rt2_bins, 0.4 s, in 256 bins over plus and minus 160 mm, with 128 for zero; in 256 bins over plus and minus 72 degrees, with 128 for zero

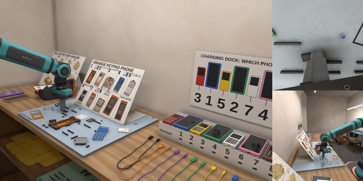R 646 -76 26, 0 0 -100, -17 99 0, 0. Base. Camera -43 -1088 496, 77 57 -28, 60 -80 5

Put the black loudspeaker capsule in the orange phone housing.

0 127 129 134 128 128 128 255 128 128 128
